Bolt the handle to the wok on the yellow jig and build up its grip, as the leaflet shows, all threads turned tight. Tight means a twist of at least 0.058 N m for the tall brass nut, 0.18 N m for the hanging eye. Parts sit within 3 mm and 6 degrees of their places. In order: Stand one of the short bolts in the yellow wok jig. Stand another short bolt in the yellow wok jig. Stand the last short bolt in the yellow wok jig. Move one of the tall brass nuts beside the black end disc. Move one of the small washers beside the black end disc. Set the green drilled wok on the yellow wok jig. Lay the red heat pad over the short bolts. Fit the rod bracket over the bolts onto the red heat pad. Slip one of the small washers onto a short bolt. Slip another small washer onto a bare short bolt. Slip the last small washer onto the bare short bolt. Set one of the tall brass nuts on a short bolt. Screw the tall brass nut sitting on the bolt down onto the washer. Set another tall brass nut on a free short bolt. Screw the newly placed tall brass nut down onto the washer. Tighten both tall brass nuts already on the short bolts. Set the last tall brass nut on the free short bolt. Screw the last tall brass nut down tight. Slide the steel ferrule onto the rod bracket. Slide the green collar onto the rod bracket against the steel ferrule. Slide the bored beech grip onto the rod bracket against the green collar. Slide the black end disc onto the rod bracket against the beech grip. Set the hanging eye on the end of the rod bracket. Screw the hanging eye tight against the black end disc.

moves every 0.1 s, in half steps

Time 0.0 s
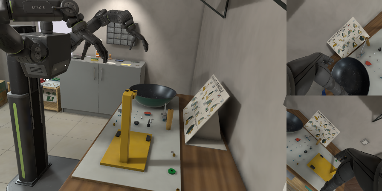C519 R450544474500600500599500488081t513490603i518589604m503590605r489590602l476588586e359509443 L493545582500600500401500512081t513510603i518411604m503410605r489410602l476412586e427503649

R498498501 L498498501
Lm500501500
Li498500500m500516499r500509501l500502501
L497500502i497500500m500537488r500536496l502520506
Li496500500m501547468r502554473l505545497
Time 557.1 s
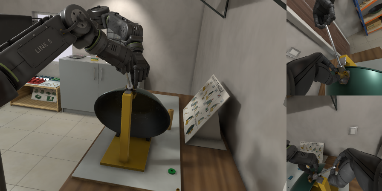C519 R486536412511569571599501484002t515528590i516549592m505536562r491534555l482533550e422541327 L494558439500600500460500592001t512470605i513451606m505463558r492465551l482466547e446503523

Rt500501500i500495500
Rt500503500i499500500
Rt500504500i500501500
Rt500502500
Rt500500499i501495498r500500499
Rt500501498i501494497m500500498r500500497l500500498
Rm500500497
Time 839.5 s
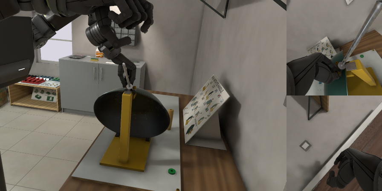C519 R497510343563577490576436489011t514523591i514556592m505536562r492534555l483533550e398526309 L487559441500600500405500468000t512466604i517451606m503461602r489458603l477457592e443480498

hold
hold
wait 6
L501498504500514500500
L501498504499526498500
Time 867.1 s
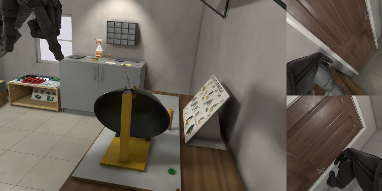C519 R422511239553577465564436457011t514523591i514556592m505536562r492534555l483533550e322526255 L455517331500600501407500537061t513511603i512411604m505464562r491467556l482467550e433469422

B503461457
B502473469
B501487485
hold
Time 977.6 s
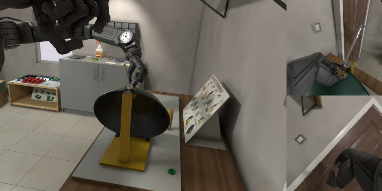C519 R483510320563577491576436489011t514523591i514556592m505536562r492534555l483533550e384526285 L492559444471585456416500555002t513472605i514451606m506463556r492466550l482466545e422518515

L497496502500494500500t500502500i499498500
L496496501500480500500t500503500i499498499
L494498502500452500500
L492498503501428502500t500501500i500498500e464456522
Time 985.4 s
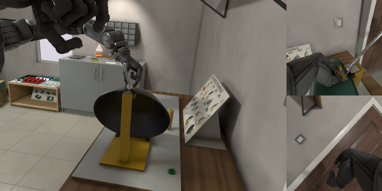C519 R483510320563577491576436489011t514523591i514556592m505536562r492534555l483533550e384526285 L491559444494585448400499509005t512473604i513448606m506463557r492466551l481466545e415512520

L493496500498424497500t500501500m500500502r500501504
L498496501498452497500t500501500m499500502r500500502l500500501
L500496500l501500501
Lt501499500
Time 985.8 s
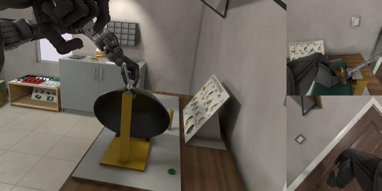C519 R483510320563577491576436489011t514523591i514556592m505536562r492534555l483533550e384526285 L491559444513585448403500476006t511474604i513448606m505462560r492466554l482466548e415511520

L499498498500498500500t502499500m500500501l501501502
Ll500500501
Lm500501501l500501501
Lt502496500i500504500m500501502r500500501l500500501
Lt502494500i501506500
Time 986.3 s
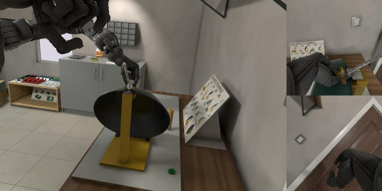C519 R483510320563577491576436489011t514523591i514556592m505536562r492534555l483533550e384526285 L491559444513585449403500475004t511473605i513450606m505463561r492466555l482467550e415511519

L499500498i501506500
Lt501499499
L497502499500504500500t501495498i501507497m500500499r500500499l500500499
L499504498500530500500t502491497i502510496m500500497r500500497l500500498
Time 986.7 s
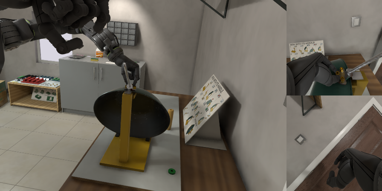C519 R483510320563577491576436489011t514523591i514556592m505536562r492534555l483533550e384526285 L491559444512585448403500477001t512471604i513452606m505463562r492466555l482467549e415511519

L502502499501560502500l501500498
L506500501500584500500t501492498m500500497l501500498
L507500500499592498500m500500497r500500498l501500498
L508498497498594497500t500494498r500500498
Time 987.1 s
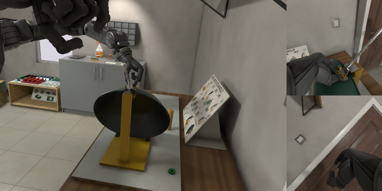C519 R483510320563577491576436489011t514523591i514556592m505536562r492534555l483533550e384526285 L492559444487585450403498522000t513470604i514451606m505463558r492466552l483467547e416513519

L507498496498590497500m500500497r500500498l500500498
L503498493496566498500
Lm500500498r500500498l500500498
L495498496497514499500
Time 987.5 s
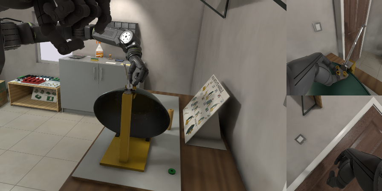C519 R484510320563577491576436489011t514523591i514556592m505536562r492534555l483533550e384526285 L492559444471585456416500554000t512470604i514453605m505463555r492467550l482467545e422519515

Lt501493498m500499498r500499498l500499499
hold
hold
hold
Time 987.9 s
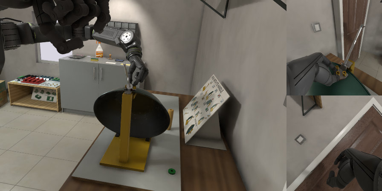C519 R483510320563577491576436489011t514523591i514556592m505536562r492534555l483533550e384526285 L492559444471585456417500555000t511470604i514453605m505462553r492466548l482466544e422519515

hold
L494498499500498500500t501496499i500504499
L494498499500496500500t501500500i500500501e500494500
L494496499500494500500t500501500i500499500e500492500
L496496501500490500500t500502500i500499499e495492503
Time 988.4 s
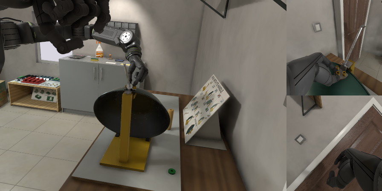C519 R483510320563577491576436489011t514523591i514556592m505536562r492534555l483533550e384526285 L492559444471585455416500554001t511471604i514451606m505462553r492466548l482466544e422518516

L494498502502466499500t500502500i500498499e482480512
L492500503503440501500t500502500
L489498502500420500500i500498500
L486498500498412501500e472468516
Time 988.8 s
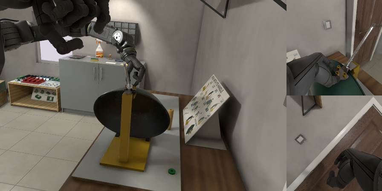C519 R483510320563577491576436489011t514523591i514556592m505536562r492534555l483533550e385527285 L492559444482585451406499534004t511473604i514450605m505462553r492466548l482466544e417513519

L487496499497410499500t501500500i500499500m500500502r500500501l500500501
L492496498499414498500
L497494499498438497500i500499500
L500494500498466497500r500500501
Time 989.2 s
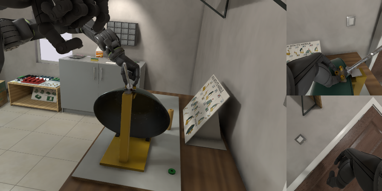C519 R483510320563577491576436489011t514523591i514556592m505536562r492534555l483533550e384526285 L491559444509585449402499481005t511473604i514449605m505462555r492466549l482466545e415511519

Lm500501501r500500501l500500501
Lt501499500
hold
Ll500501500
L497500499t501496500i499505500m500500506r500501505l501501504
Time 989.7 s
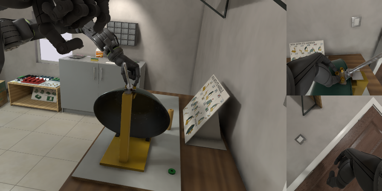C519 R483510320563577491576436489011t514523591i514556592m505536562r492534555l483533550e384526285 L491559444513585448403500475004t511472604i514448605m505463556r492466550l482466546e415511519

hold
L497502499i500505500r500500504
Lt501499500i500503499
L497502499500516500500t501494498i501507497m500500499r500499499l500500499
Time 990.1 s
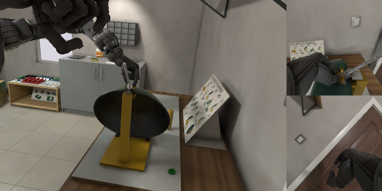C519 R483510320563577491576436489011t514523591i514556592m505536562r492534555l483533550e384526285 L491559444513585448403500476001t512471604i513451606m505463562r492466555l482467550e415511519

L500502500501546502500t501492498i501508497m500500497r500500497l500500498
L503502501500572500500t501492497i501509497
L508500502499588498500m500500497l500500498
L510500501499592498500t500493498m500500497r500500498l500500498
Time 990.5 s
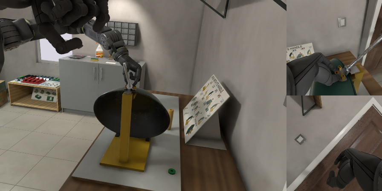C519 R483510320563577491576436489011t514523591i514556592m505536562r492534555l483533550e384526285 L491559444494585448400498509000t513470604i513451605m505463559r492466552l482467548e415512520

L511498498499596498500r500500498
L507498496496580498500
L501498494495552496500t499492498m500500498r500500498l500499498
L496498498496524498500
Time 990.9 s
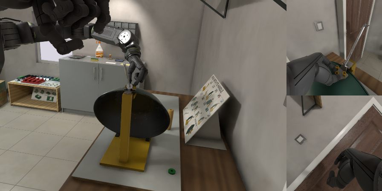C519 R483510320563577491576436489011t514523591i514556592m505536562r492534555l483533550e384526285 L492559443472585456415499553001t513471605i513453605m505463557r492466550l482467546e422518515

L494498499
Lt498491497i501507498m500500498r500499499l500499498
hold
hold
